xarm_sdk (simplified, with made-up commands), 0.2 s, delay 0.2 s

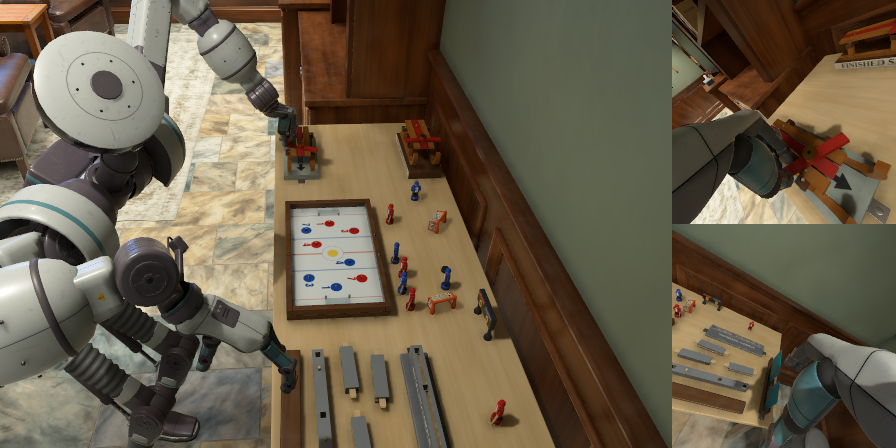R 542 -400 367, 0 0 -100, 100 0 0, 119, tips 21 -14 152, 30 130 154, 6 130 155. L 325 763 104, 0 0 -100, -21 -98 0, 8, tips 22 -45 153, 34 -74 154, 8 -73 154. Base. Camera 766 -932 1127, -12 77 -63, 99 16 2
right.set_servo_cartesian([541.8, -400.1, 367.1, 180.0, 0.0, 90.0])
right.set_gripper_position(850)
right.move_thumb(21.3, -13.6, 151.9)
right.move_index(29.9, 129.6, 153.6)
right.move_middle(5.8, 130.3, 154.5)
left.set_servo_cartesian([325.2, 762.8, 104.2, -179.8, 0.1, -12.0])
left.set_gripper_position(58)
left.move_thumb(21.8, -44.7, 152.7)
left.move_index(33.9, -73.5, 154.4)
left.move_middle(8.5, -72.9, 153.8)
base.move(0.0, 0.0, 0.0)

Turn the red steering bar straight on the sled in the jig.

right.set_servo_cartesian([542.1, -399.8, 367.2, 180.0, 0.0, 90.0])
right.move_thumb(21.2, -13.5, 151.9)
right.move_index(30.0, 129.5, 153.6)
right.move_middle(5.7, 130.2, 154.5)
left.set_servo_cartesian([324.1, 753.1, 102.9, -180.0, 0.0, -1.5])
left.set_gripper_position(13)
left.move_thumb(22.5, -48.9, 151.3)
left.move_index(33.5, -70.9, 153.7)
left.move_middle(8.4, -71.3, 153.2)
base.move(0.2, 0.1, 0.0)
